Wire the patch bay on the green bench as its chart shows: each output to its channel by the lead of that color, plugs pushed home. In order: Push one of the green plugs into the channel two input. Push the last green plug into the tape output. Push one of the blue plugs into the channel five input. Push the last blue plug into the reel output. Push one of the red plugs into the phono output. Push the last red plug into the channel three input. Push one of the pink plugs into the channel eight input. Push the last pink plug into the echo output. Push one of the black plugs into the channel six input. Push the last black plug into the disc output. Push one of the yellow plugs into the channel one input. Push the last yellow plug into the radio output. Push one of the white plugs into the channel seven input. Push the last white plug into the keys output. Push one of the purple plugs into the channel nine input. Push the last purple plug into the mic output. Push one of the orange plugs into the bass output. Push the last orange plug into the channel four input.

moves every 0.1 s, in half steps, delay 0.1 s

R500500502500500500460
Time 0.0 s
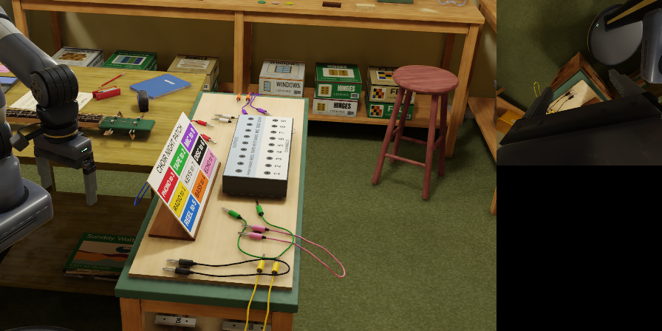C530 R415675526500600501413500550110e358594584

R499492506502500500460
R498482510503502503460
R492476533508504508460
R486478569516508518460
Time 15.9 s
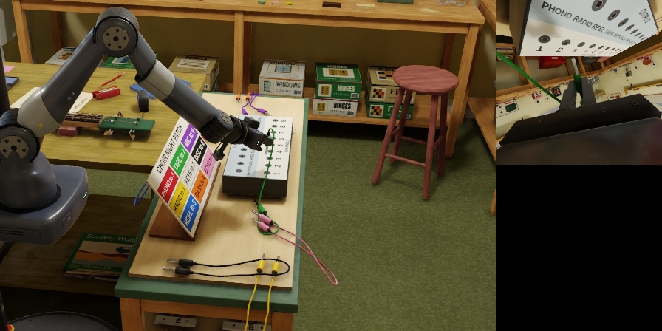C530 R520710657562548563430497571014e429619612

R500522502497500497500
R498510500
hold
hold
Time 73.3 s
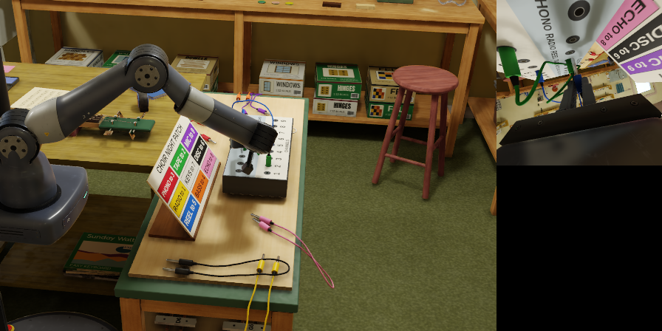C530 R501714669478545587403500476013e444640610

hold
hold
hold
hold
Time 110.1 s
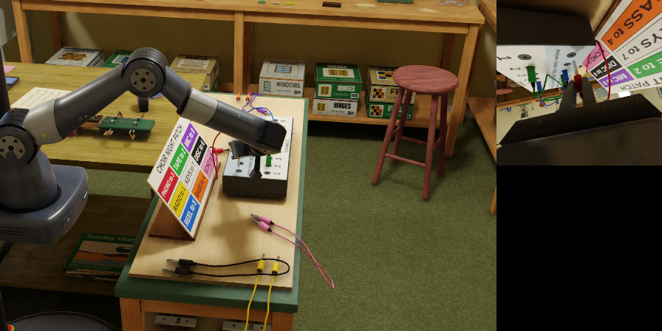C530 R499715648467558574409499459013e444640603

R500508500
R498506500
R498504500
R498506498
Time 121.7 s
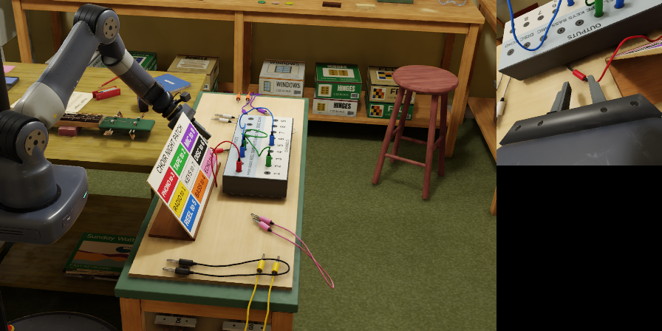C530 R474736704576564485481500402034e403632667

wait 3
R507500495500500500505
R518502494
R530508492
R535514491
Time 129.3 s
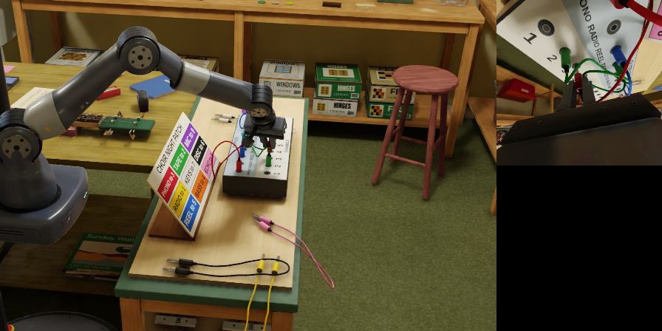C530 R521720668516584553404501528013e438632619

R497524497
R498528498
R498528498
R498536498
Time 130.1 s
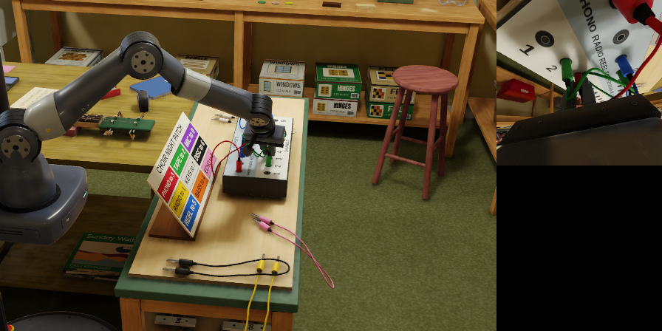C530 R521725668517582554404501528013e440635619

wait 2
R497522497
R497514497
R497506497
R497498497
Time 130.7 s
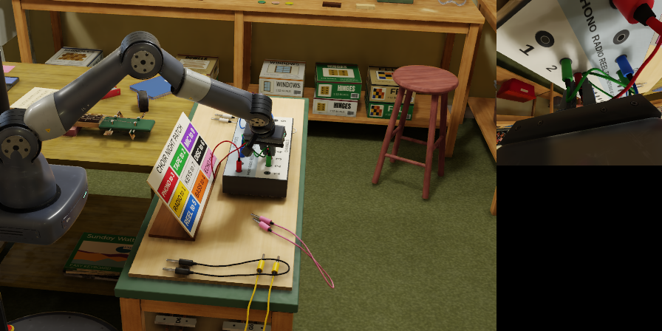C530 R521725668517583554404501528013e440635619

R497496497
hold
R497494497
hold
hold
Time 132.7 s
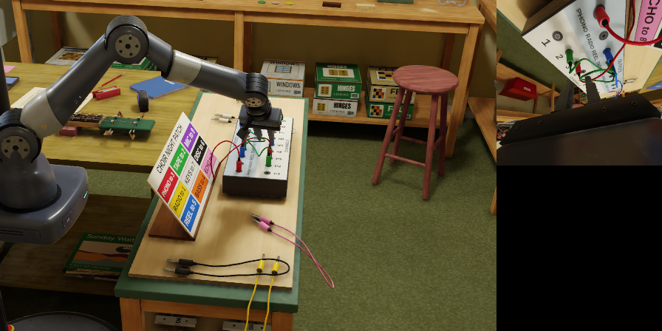C530 R517706658517584551404503527024e432624614

R413418457459478491500
R392436461451472490500
R385454463449472491500
R379464462449472491500
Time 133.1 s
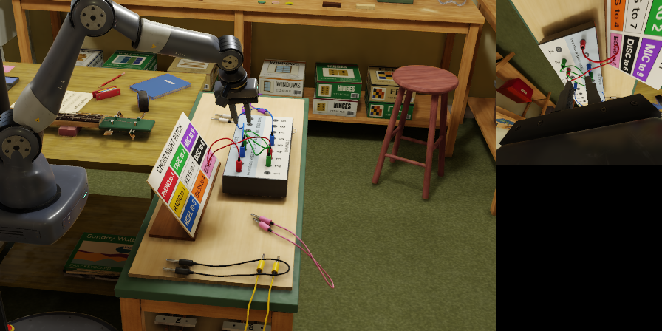C530 R498691649516595527401515508024e414607614

R375474463451474490500
R373488463455474490500
R373498461455476490500
R377512462457476493500
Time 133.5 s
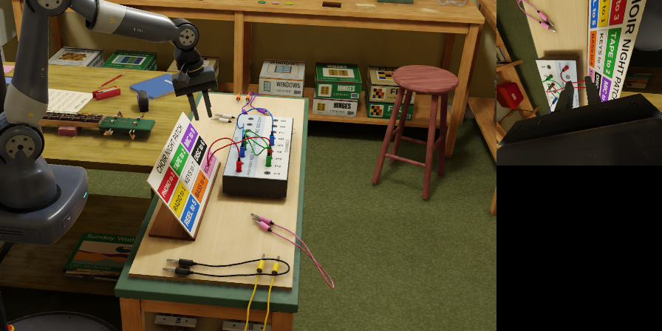C530 R468686640523597493404522480024e384595611

R379524464457476493500
R383538465459476493500
R393550467461478492500
R398566468459478491500
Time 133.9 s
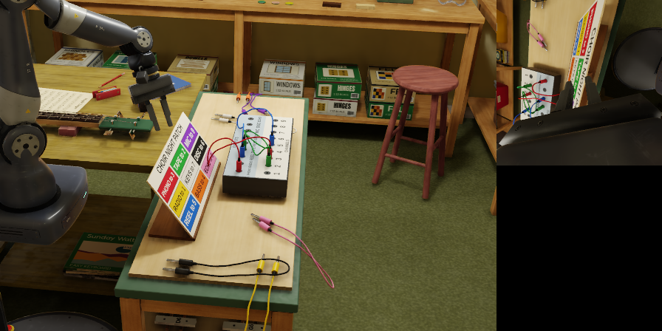C530 R446692633532590471410519460024e372592608

R408574472460480494500
R414586473462480494500
R423586475466480495500
R433582478468482495500
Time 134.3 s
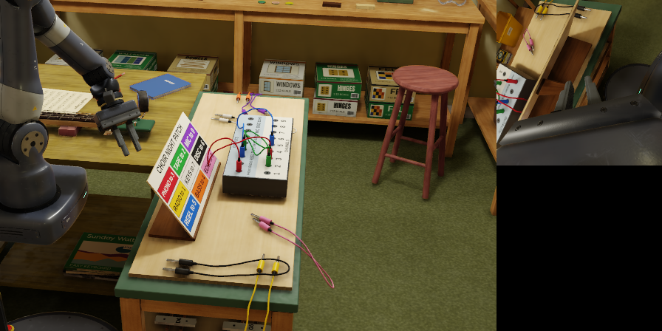C530 R425711626545575451420509440024e376594620

R447574480475486495500
R462558486482490496500
R473542490488494499500
R485522493492498500500
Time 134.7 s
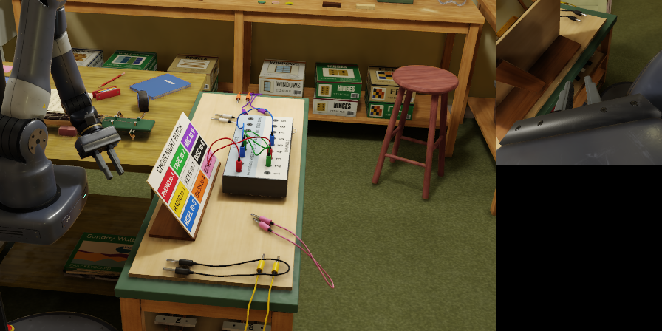C530 R416724623552564444426501433024e380603643

R493510496
R498504498500500500500
R500502498
hold
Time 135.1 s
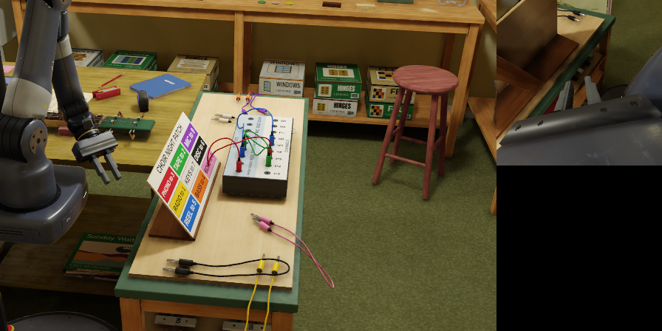C530 R415726623552563443426500433024e381605646

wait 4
R502500498
hold
R500500498
hold
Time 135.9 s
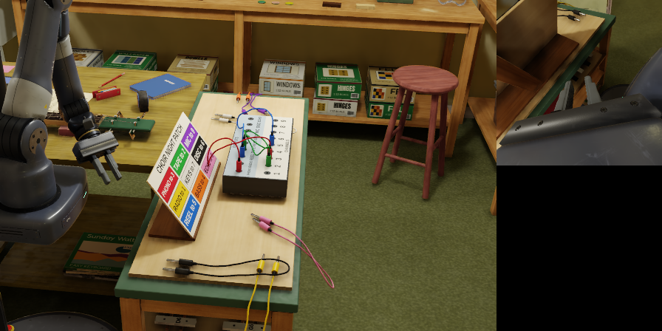C530 R415726623552563443426500433024e381605646

hold
B500499502
B499495507
B497488514
B496482522
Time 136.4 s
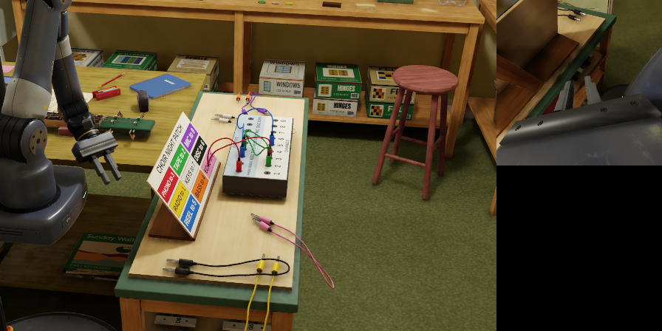C530 R414726622553563444427500431024e379605645

B495476529
B494470537
B492465543
B492460549
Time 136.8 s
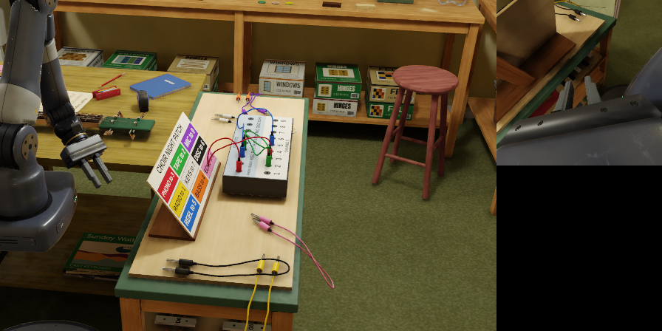C530 R409726618558563449434500425024e373605638

B491454556
B491451560
B490446566
B490444570
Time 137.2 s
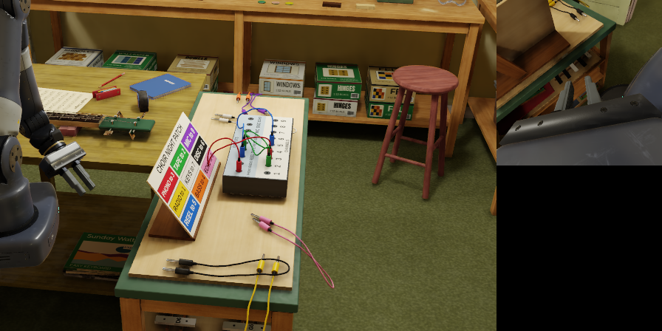C530 R399726606567563461450500413024e359605618

B489439576
B489438576
B489434581
B489433582
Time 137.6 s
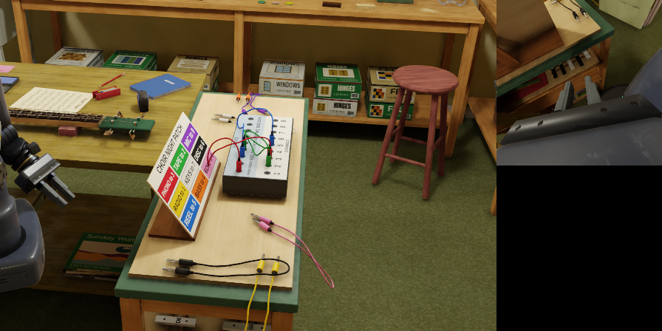C530 R390726591574563478472500404024e349605593

B489433582
B489432584
B489432584
B489433582
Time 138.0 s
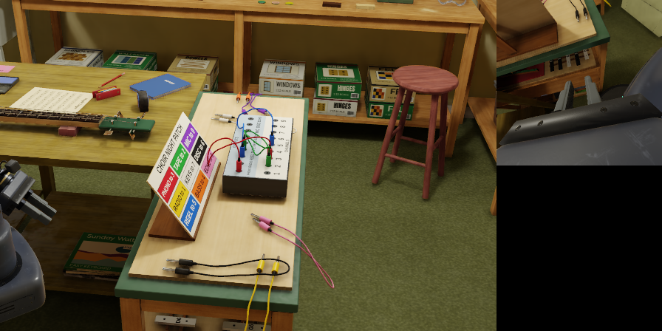C530 R385726575577563495494500400024e345605572

B489435580
B489436579
B489438575
B490443570
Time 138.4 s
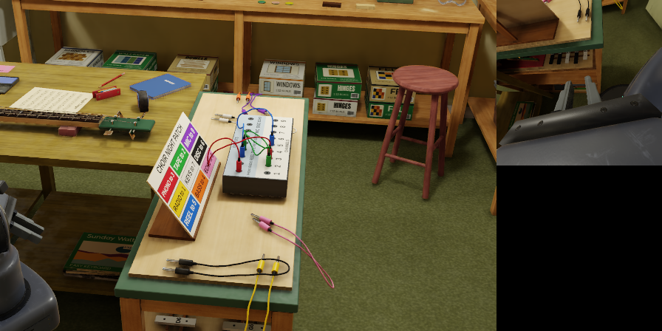C530 R385726554576563516520500402024e347605537

B490446568
B491451561
B491453557
B492459550
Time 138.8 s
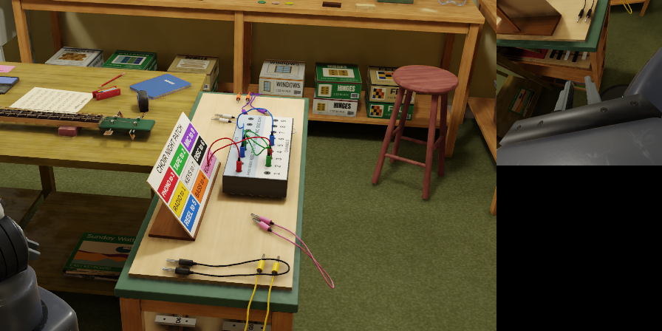C530 R387726540571563530539500408024e354605516

B493465544
B494470538
R502500500 B495476529
B496482522
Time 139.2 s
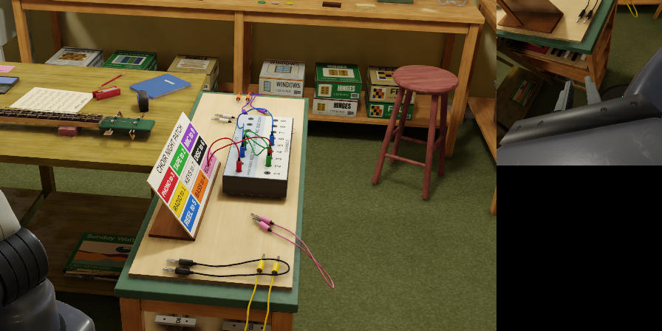C530 R390726532567563538549500413024e360605504

B497488516
B498494508
B499496503
B499494503
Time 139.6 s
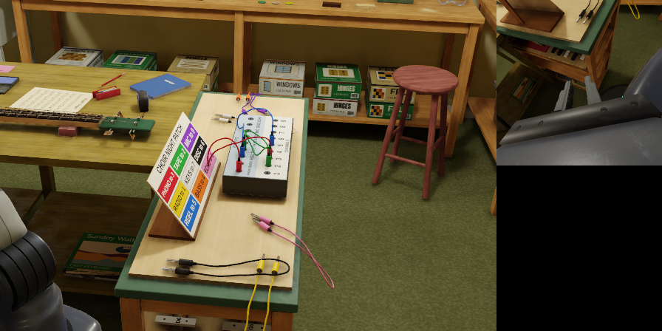C530 R391726530566563540552500414024e362605501

B499488507
B498482511
B497475515
B496469519
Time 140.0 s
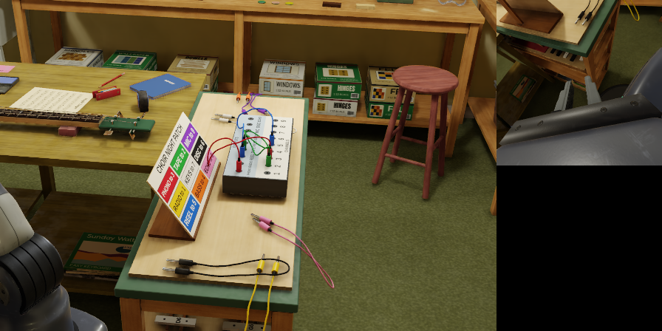C530 R395726528565563542554500416024e365605498

B496465522
B495460525
B495455528
B494449531
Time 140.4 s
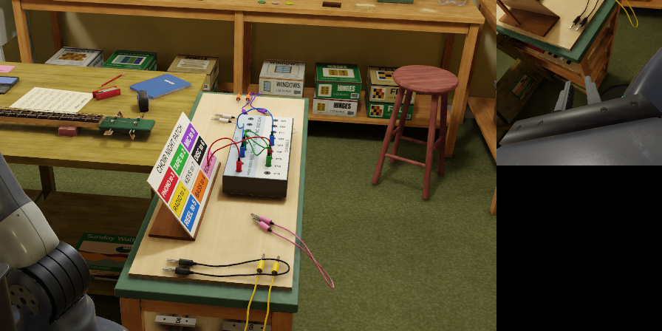C530 R405726521562563546560500420024e377605490

B494445534
B494441536
B494438538
B493435540
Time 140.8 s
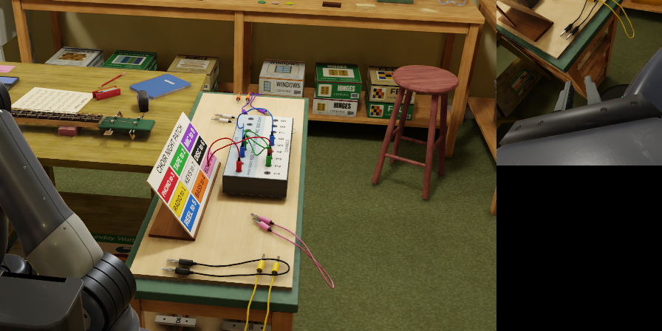C530 R425726510556563554569500428024e402605475

B493433541
B493431543
B493429544
B493427545
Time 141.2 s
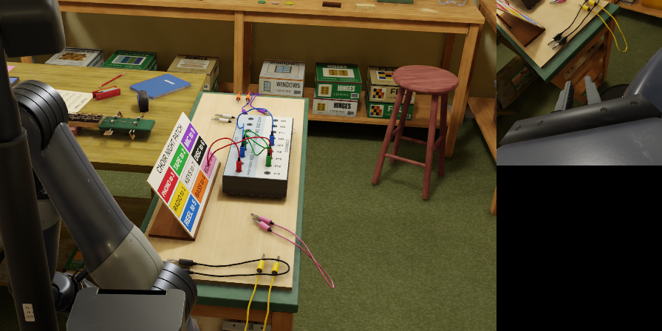C530 R446726502548563560578500437024e428605464

B493427545
B493427545
B493427545
B493429544
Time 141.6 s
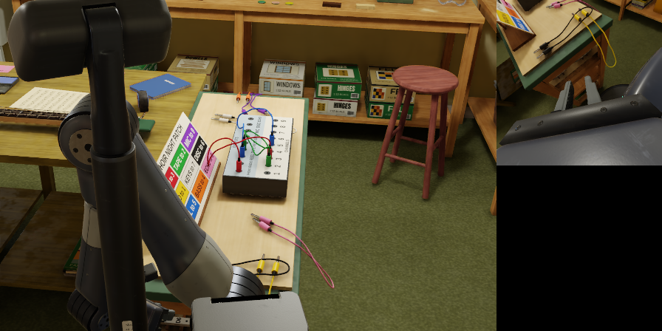C530 R470726496540563567586500449024e458605456

B493432542
B493433542
B493435540
B494438538
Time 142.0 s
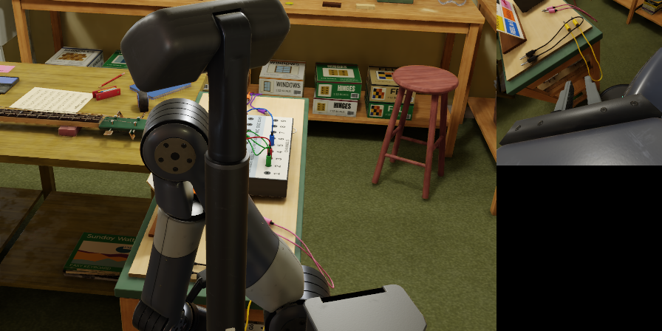C530 R492726493531563571592500460024e485605453

B494441536
B494445534
B494451530
B495455528
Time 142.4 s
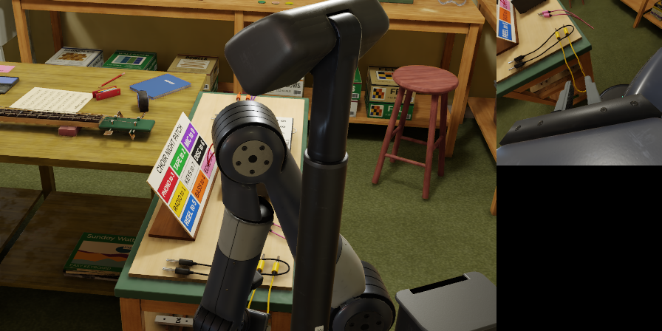C530 R511726494523563574595500470024e508605452

B496460525
B496465522
B496472517
B497477514
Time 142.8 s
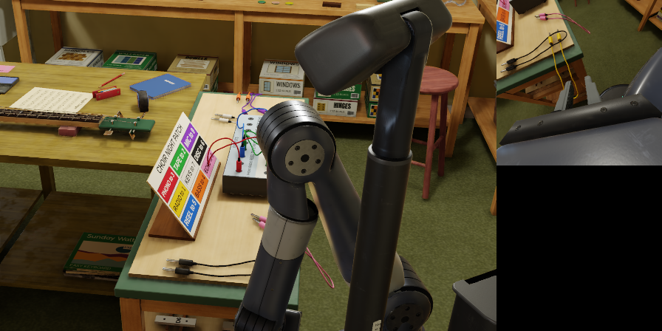C530 R523726495518563575597500476024e522605453

B498483511
B499489507
B499494503
B500496503
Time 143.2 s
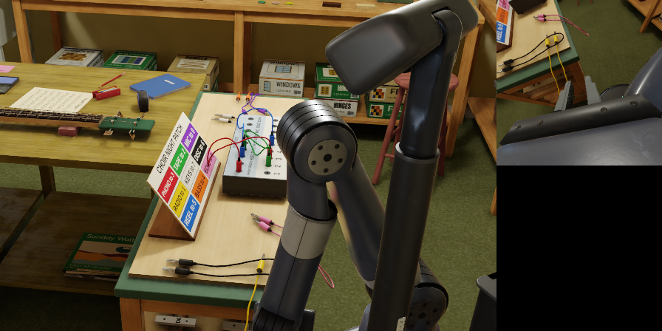C530 R527726496517563576598500478024e527605454

B502493506
B505487512
B507480517
B509473522
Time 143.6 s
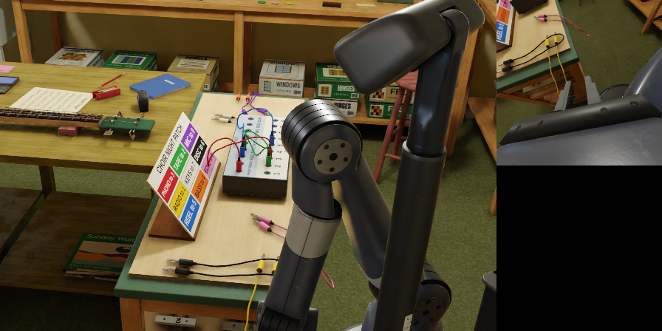C530 R529726498514563576598500481024e531605457

B510468527
B512463532
B515457537
B516453540
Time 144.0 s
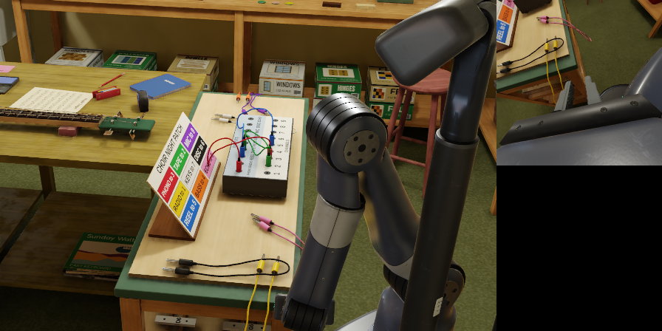C530 R537726505507563577600500491024e543605464

B518449544
B519445548
B521441551
B522439553
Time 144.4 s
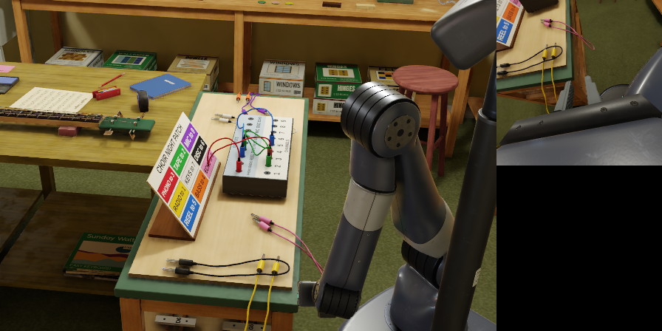C530 R546726517496563577600500505024e558605478

B524436556
B524433558
B524433558
B525433558
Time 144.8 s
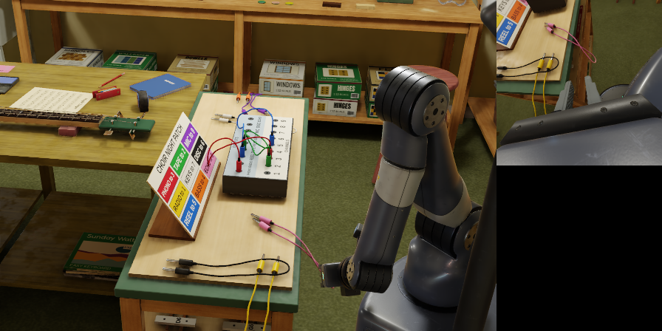C530 R555726534482563575597500523024e573605497

B525433559
B524433558
B524432558
B524434556
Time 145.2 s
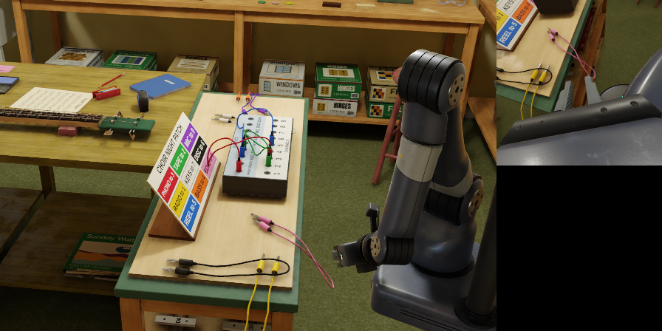C530 R560726550471563572593500538024e583605513

B523437555
B522440553
B521442551
B519445548
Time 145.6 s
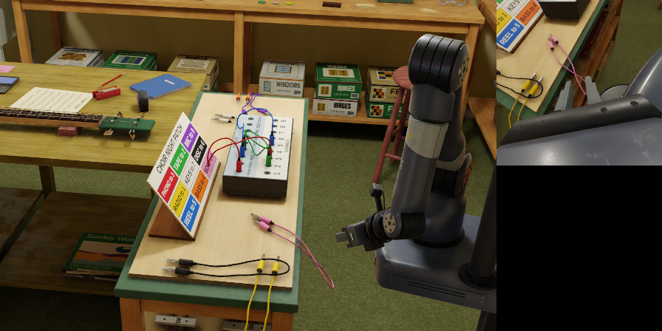C530 R563726568459563566585500552024e592605536

B517450544
B516453540
B515458536
B513464531
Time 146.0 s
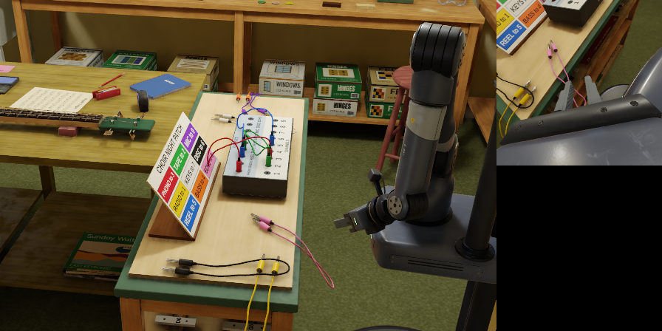C530 R563726583450563559577500564024e596605558

B510469526
B508475522
B506481517
B504487511
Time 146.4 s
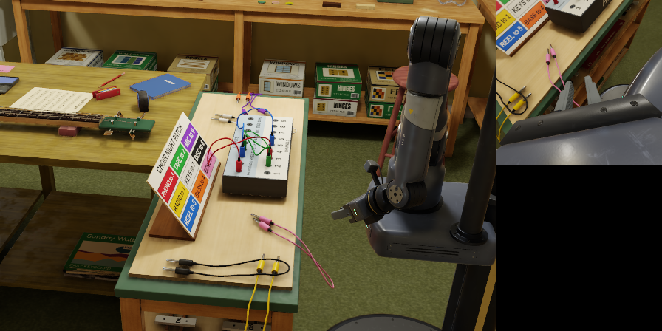C530 R562726590446563556572500569024e597605568

B502493505
hold
hold
hold
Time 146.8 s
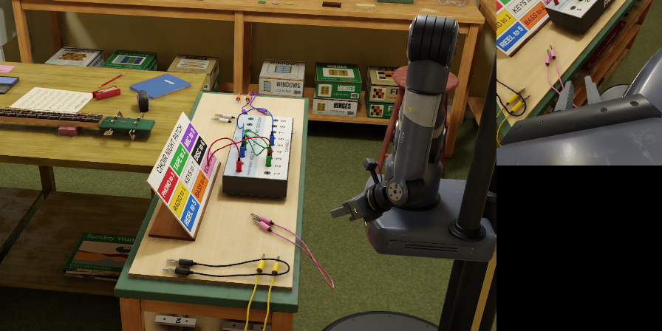C530 R562726591446563555572500570024e597605569

hold
R500498502
R500488502
R493474502
R475456502
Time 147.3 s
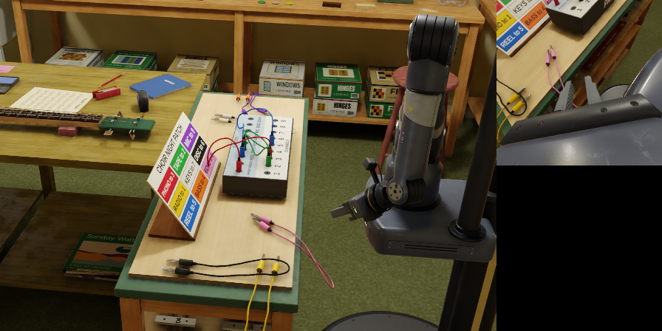C530 R562725591446563555572500570024e598604570

R449450500
R418466500
R393490498500502500500
R391526500
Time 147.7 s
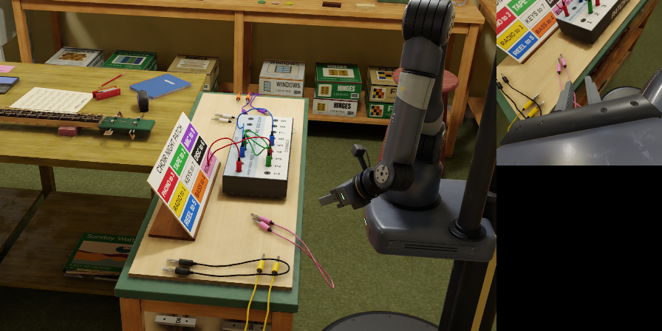C530 R551716591446564555572500569024e596599583

R401554500500500500500
R427568505
R449572508
R467558510
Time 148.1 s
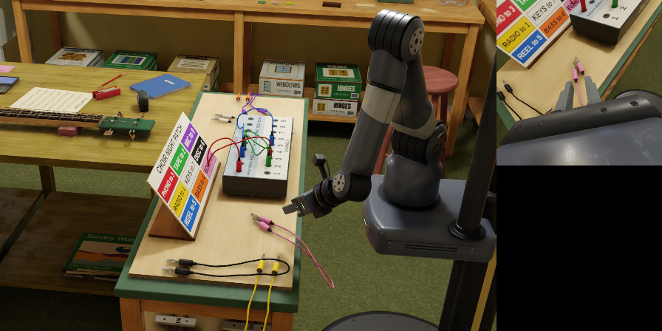C530 R529727591448564556573499569024e574610575

R479542511498500500500
R490524508
R497510505
hold
